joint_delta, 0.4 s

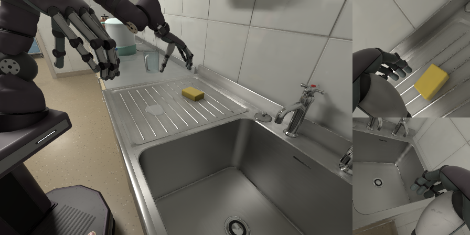R joints -57 15 -5 111 -50 55 76, 483 80 1184, 0 0 -100, 100 0 0, 114, tips 15 -24 137, 21 109 141, 4 109 141, -13 110 136, -28 111 118. L joints 42 6 18 115 -66 28 64, 524 533 1047, -1 -1 -100, -74 -67 2, 114, tips 15 24 137, 21 -109 141, 4 -109 140, -13 -110 136, -28 -111 118. Torso joints 532. Camera 766 -188 1293, -26 79 -56, 95 32 1

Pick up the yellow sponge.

R500499500500501501499500 L454676459358354605748500
